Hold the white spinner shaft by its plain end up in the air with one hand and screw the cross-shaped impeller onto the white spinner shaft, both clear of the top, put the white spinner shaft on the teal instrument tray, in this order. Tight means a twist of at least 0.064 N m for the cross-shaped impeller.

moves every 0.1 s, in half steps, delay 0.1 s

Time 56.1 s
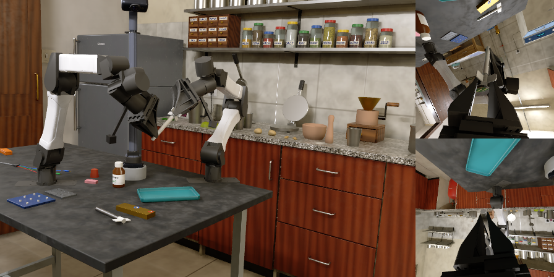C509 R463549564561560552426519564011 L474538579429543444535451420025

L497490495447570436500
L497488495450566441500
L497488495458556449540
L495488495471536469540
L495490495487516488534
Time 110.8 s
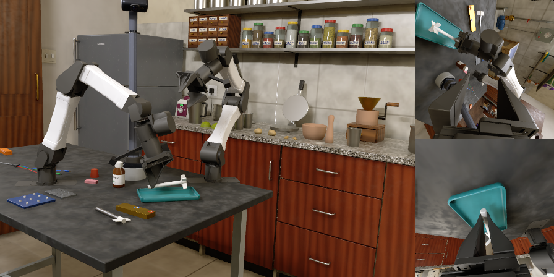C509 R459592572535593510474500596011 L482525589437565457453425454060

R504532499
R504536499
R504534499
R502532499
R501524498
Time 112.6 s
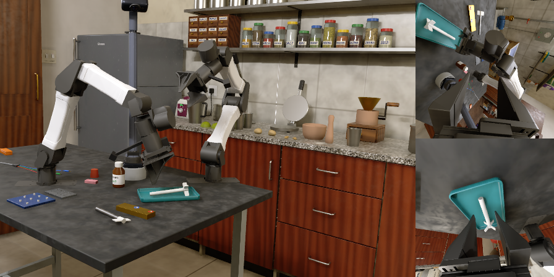C509 R460585571537593510474500597047 L482525589437565457453425454060

R488428497499500496503
R489446495
R491458494
R495468495
R499474496
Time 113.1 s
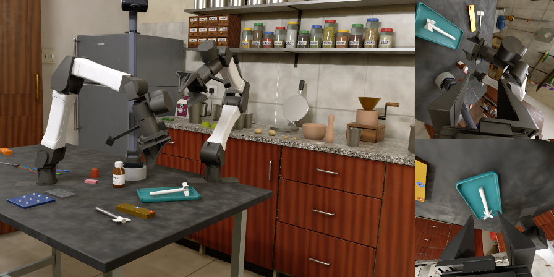C509 R457574571537593510474500597051 L482525589437565457453425454060

R501478498
hold
hold
hold
hold
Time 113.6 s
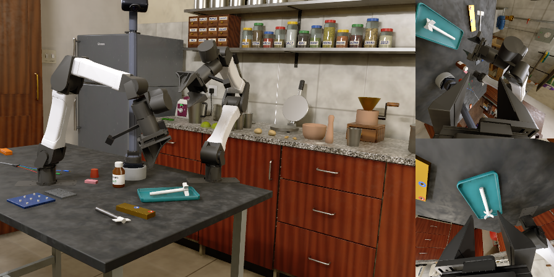C509 R457574570537593510474500597051 L482525589437565457453425454060

hold
hold
hold
hold
hold
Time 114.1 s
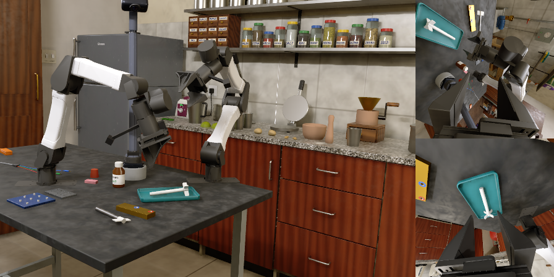C509 R457574570537593510474500597051 L482525589437565457453425454060

done
